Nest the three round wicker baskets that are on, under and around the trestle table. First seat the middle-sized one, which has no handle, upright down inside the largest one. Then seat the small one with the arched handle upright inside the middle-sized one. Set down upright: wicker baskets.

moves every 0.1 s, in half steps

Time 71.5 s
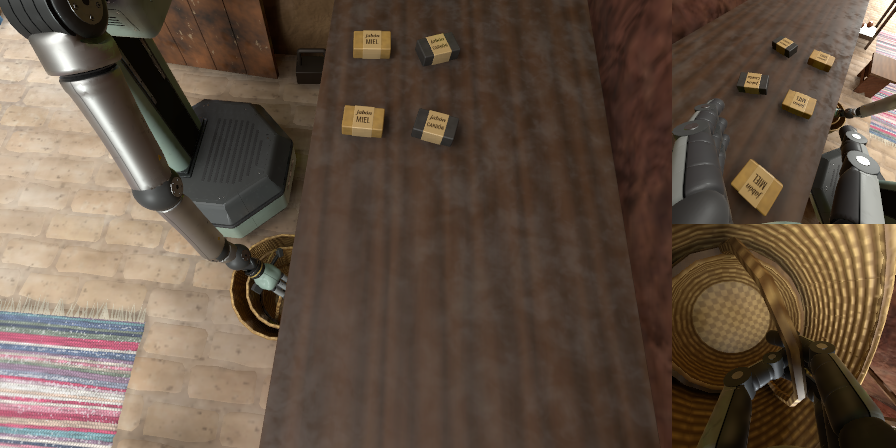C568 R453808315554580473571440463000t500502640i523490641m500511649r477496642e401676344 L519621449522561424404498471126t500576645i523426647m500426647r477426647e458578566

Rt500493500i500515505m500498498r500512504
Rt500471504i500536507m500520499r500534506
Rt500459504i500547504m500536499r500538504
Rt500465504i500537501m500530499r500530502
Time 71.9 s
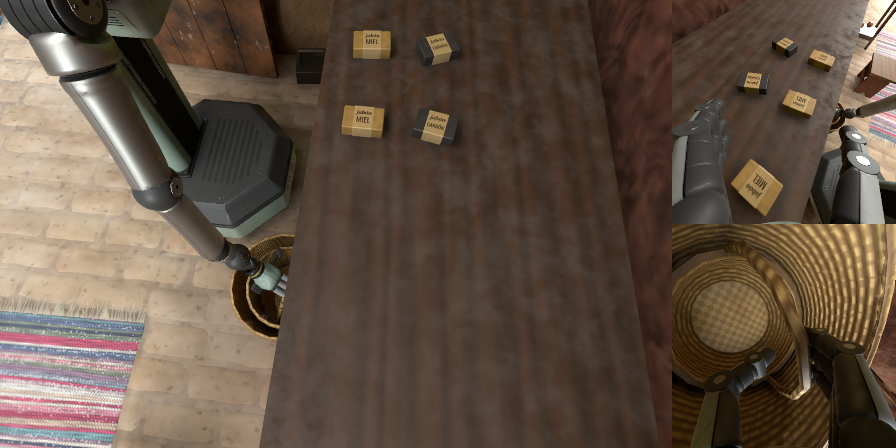C568 R453808315554580473571440463028t500481644i523521648m500527649r477523647e401676344 L519621449522561424404498471126t500576645i523426647m500426647r477426647e458578566

Rt500473500i500520499r500519499
Ri500510499r500511499
Rt500492499m500502499
Rt500497500r500502500
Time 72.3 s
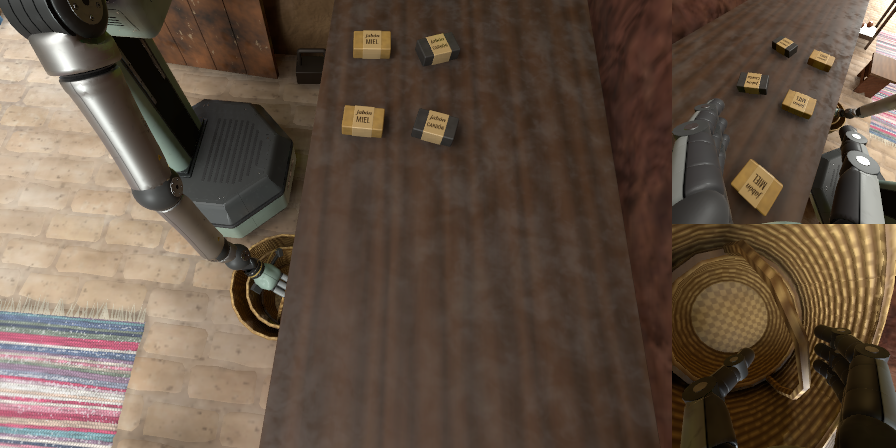C568 R453808315554580473571440463071t500455644i523543647m500544647r477543647e401676344 L519621449522561424404498471126t500576645i523426647m500426647r477426647e458578566

Rm500500499
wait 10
R497494501
R487480506
R477466511
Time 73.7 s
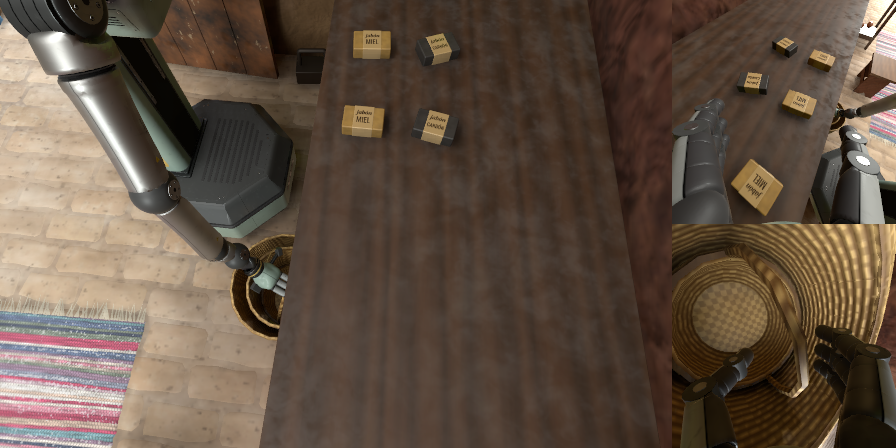C568 R452806316554580473571440463071t500455645i523543647m500543647r477543647e400674340 L519621449522561424404498471126t500576645i523426647m500426647r477426647e458578566

R473460512
R476456513e489460441
R479450512
R485442507499500497500
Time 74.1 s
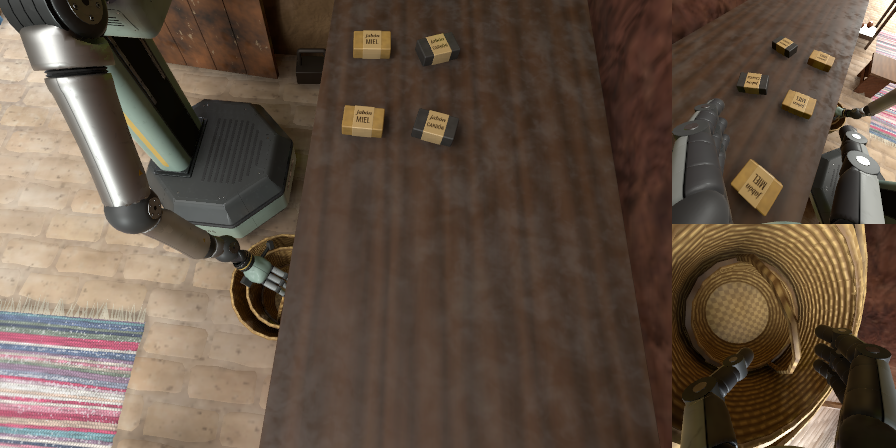C568 R447797318554580473571440463071t500455645i523543647m500543647r477543647e396665326 L519621449522561424404498471126t500576645i523426647m500426647r477426647e458578566

R488428504
R495416502499500497500
R499408502499500496500e490434444
R499408502499498496500e492434451
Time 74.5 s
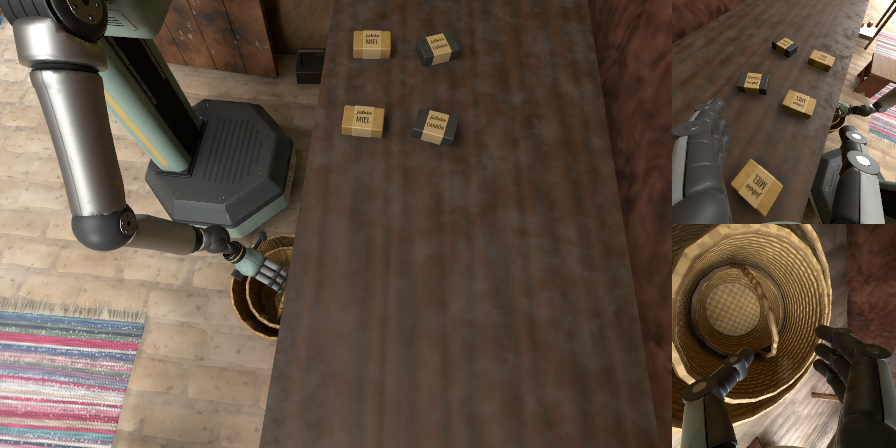C568 R446780319555579472570438464071t500455645i523543647m500543647r477543647e393651313 L519621449522561424404498471126t500576645i523426647m500426647r477426647e458578566

R498412499e489438458
R498420499497500497500e488446466
R499434502
R499446502499500496500
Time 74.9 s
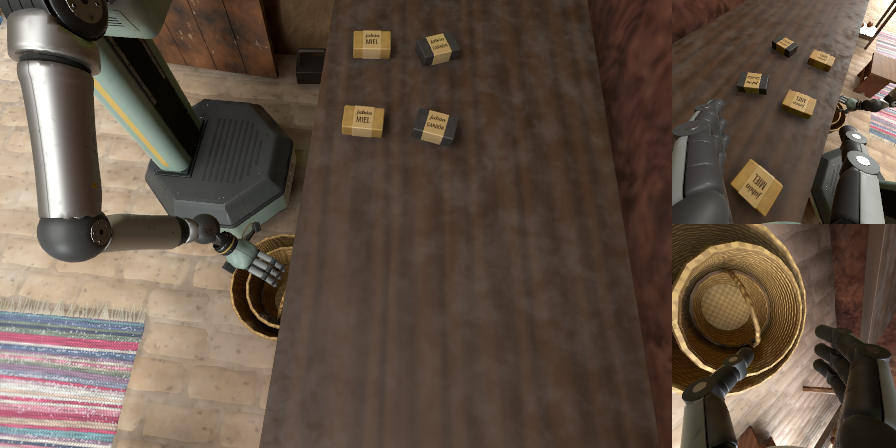C568 R445762319556577471569437465071t500455645i523543647m500543647r477543647e390639305 L519621449522561424404498471126t500576645i523426647m500426647r477426647e458578566

R500460500
R500472500
R500484500
hold
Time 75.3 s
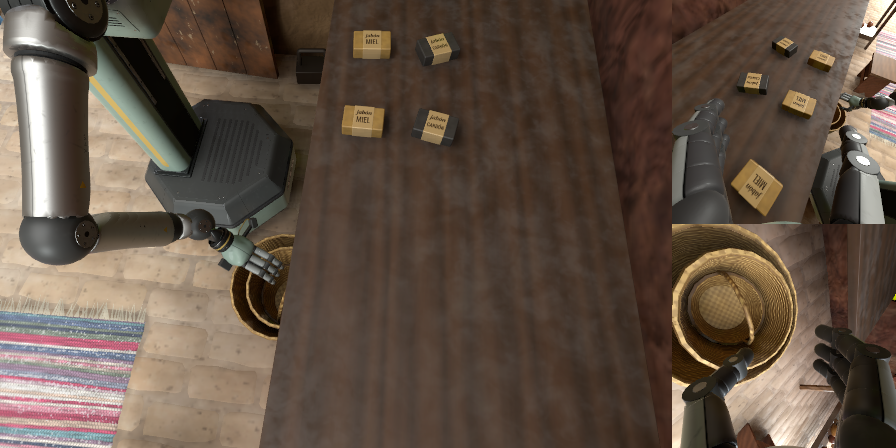C568 R445756319557577471568436465071t500455645i523543647m500543647r477543647e389634303 L519621449522561424404498471126t500576645i523426647m500426647r477426647e458578566

hold
R500500500
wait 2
R503500499
R503500497
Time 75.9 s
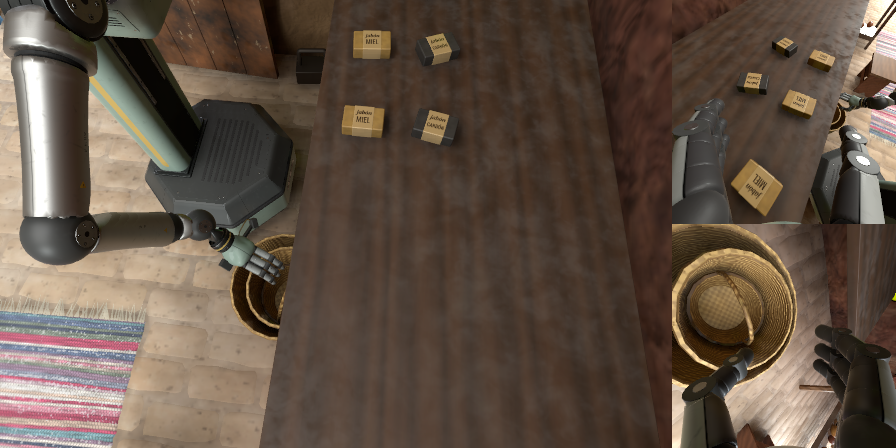C568 R446756319557577471568436465071t500455645i523543647m500543647r477543647e389635303 L519621449522561424404498471126t500576645i523426647m500426647r477426647e458578566

hold
hold
hold
hold
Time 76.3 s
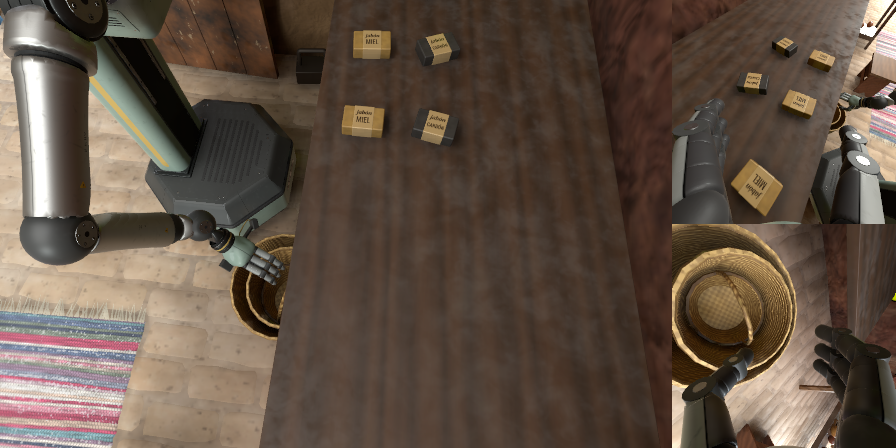C568 R446756319557577471568436465071t500455645i523543647m500543647r477543647e389634303 L519621449522561424404498471126t500576645i523426647m500426647r477426647e458578566

hold
hold
hold
hold
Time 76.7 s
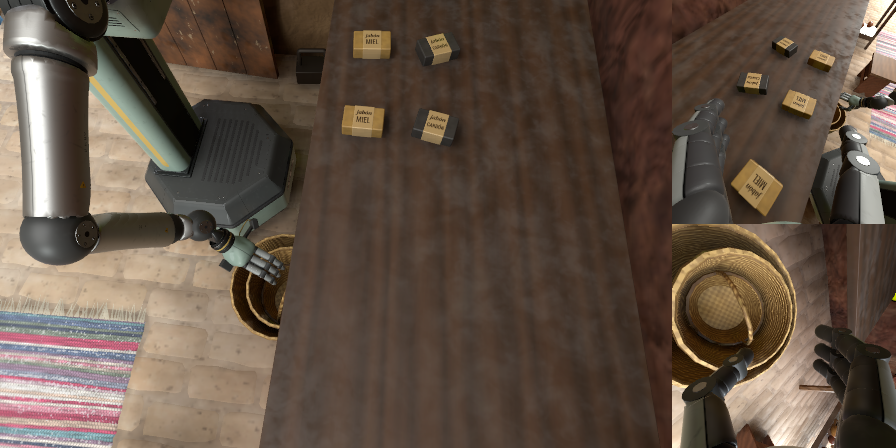C568 R446756319557577471568436465071t500455645i523543647m500543647r477543647e389634303 L519621449522561424404498471126t500576645i523426647m500426647r477426647e458578566

done
